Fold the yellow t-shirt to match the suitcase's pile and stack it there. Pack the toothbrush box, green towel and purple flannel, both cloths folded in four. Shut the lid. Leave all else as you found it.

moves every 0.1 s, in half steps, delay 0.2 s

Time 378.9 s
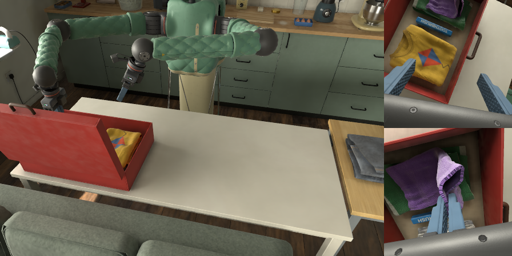C541 R353704500501600506520494598005e323646621 L428667496450587501502500600099e576623536

R494510464508500500500
R496512466506500500500
R494512468506500500500
R494516470508498500500
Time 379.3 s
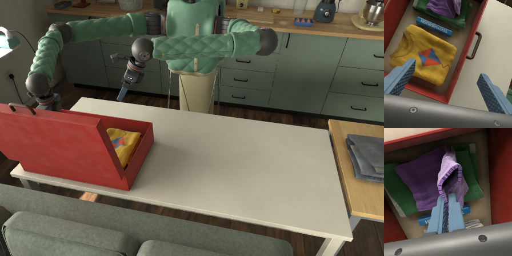C541 R351706492502599512520488597005e329647611 L428667497450587501502500600099e576623536

R496520470508498500500
R496522470506500500500
R496522472506500500500e552520439
R497526476506500500500e552524441
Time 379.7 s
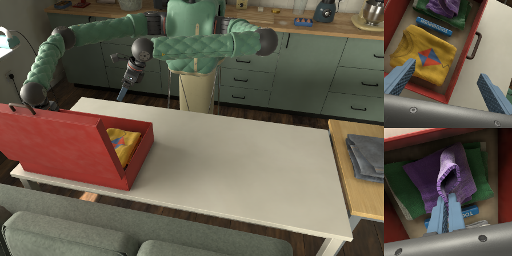C541 R349710485503599517519483597005e336649603 L428667497450587501502500600099e576623536

R495528478504500500500e551528443
R497530480504500500500e551530449
R497528482
R499530486502500500500
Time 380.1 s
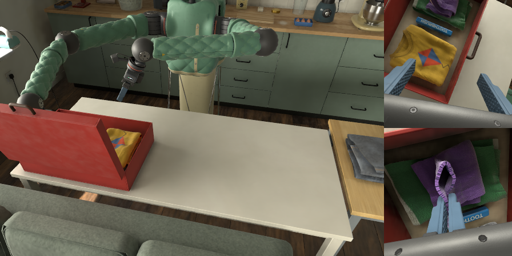C541 R348717479504598521519479596004e343652595 L428667497450587501502500600099e576623536

R497526490502500500500
R502518494502500500500
R502510498502500500500
R502504502
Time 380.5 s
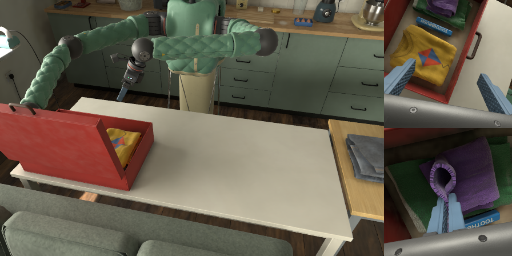C541 R347724475504597523519477595004e347656590 L428667497450587501502500600099e576623536

hold
hold
hold
hold
R500496496496500500514
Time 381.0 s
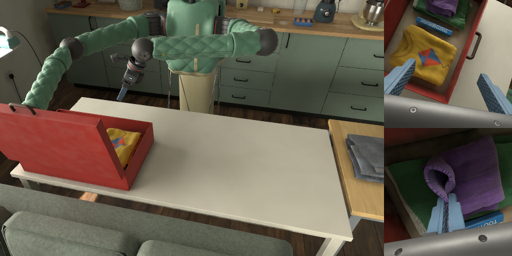C541 R347726474504597523519476595004e348657589 L428667497450587501502500600099e576623536

R499496490490500501524
R499496490488500503500
R500494492488500503515
R502494496492500500500
R502496498496500500500
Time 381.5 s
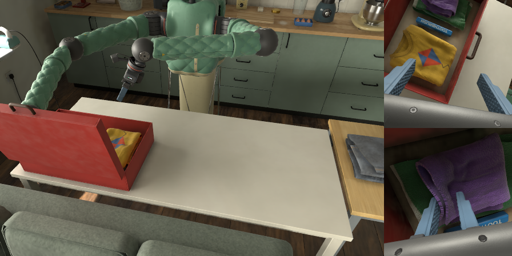C541 R346726472504598518519482596029e347657590 L428667497450587501502500600099e576623536

R502498496494500502500
R501498490488500503500
R499496488486500503500
R497498486486500503500
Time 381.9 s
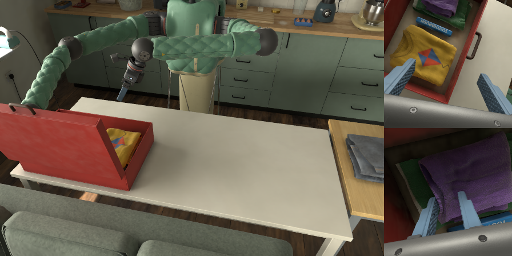C541 R346726471503599513519487597032e346657591 L428667497450587501502500600099e576623536

R497496484488500503500
R499496484488500503500e519508483
R501492484486500503500
R499488486486500503500
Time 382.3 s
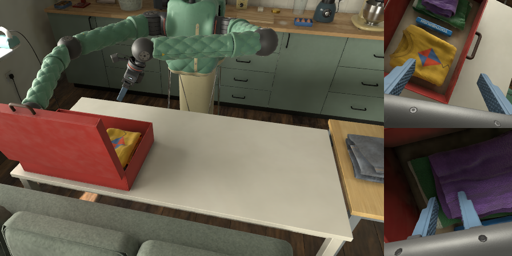C541 R345726467501600504519496598032e344657593 L428667497450587501502500600099e576623536

R502482492490500503500
R504470496494500502504
R504456500494500500500
R504444504494500500510
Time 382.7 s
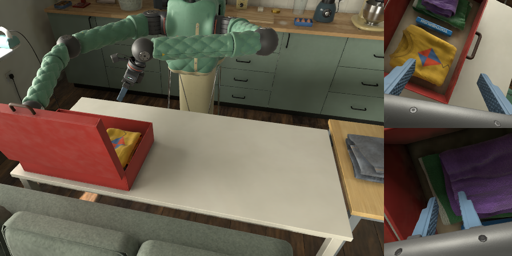C541 R345724464499600495519505598032e343656595 L428667497450587501502500600099e576623536

R507430512e508478494
R511420521500500500512e506472498
R514412531502500500500e502470500
R516410539504500500516e500468502
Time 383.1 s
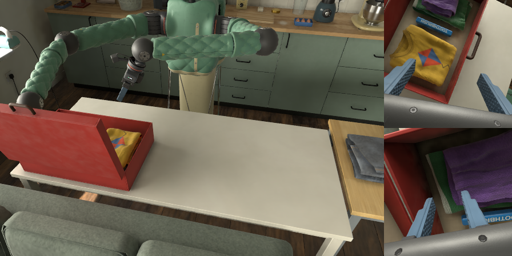C541 R345714465499600491519509598042e340651597 L428667497450587501502500600099e576623536

R521408547508500500500
R523414549508500498514
R523420547508500498500
R519432541506500500506
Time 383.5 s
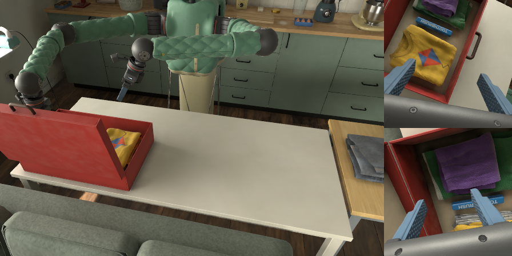C541 R348696472499600494519506598070e337642603 L428667497450587501502500600099e576623536

R518444533506500500500
R516456525506500498500e511488489
R511476515e513492485
Re515498481
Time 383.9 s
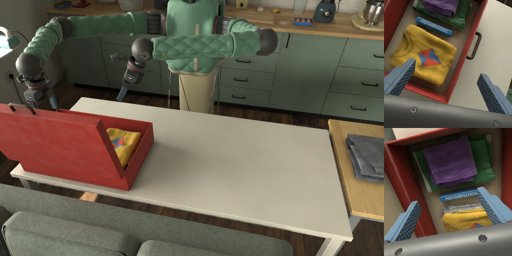C541 R352682481499600498519502598090e334637607 L428667497450587501502500600099e576623536

hold
R502496502
R502494504 L504496500500500502500
R505494510500496502500 L510492493500500504500
